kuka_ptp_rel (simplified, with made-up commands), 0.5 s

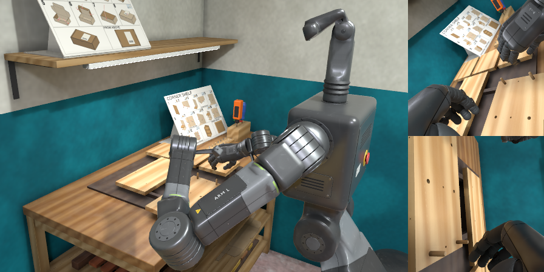R joints 28 36 -54 134 -6 -87 12, 417 -141 110, 47 -43 -77, 76 63 12, 26, tips 15 29 123, 21 69 125, 4 70 125, -12 72 122, -28 74 109. L joints 41 48 -44 125 59 -59 8, 420 91 164, 16 -21 -97, -60 76 -26, 70, tips 15 -4 124, 21 -89 125, 4 -89 125, -13 -90 121, -28 -92 108. Torso joints 313. Base. Camera -202 961 689, 51 -79 -34, -84 -55 3

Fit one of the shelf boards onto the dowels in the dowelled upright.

R: PTP_REL {A1 -14.39, A2 15.60, A3 3.17, A4 0.90, A5 -21.52, A6 23.71, A7 23.07}
R: GRIP(34.4)
L: PTP_REL {A1 0.14, A2 0.03, A3 0.07, A4 0.04, A5 0.14, A6 -0.10, A7 0.03}
L: GRIP(69.2)
SET_torso({t1 -1.0})
